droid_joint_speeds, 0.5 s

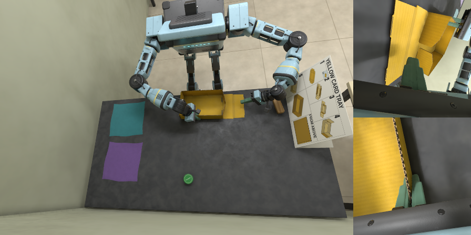R joints 112 26 -88 88 -87 64 -28, 558 -22 820, 2 43 -90, 100 -5 0, 3. L joints 93 69 -75 98 -40 63 4, 479 259 849, -4 -86 -50, -3 -50 86, 0. Torso joints 343. Base. Camera 1021 102 2036, -36 -20 -91, -2 98 -21

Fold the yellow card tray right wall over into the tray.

[-0.02, 0.11, 0.03, 0.06, 0.03, -0.01, -0.06, 1.00, 0.00, 0.00, 0.00, 0.00, 0.00, 0.00, 0.00, 1.00, 0.000, 0.000, 0.000, 0.000]
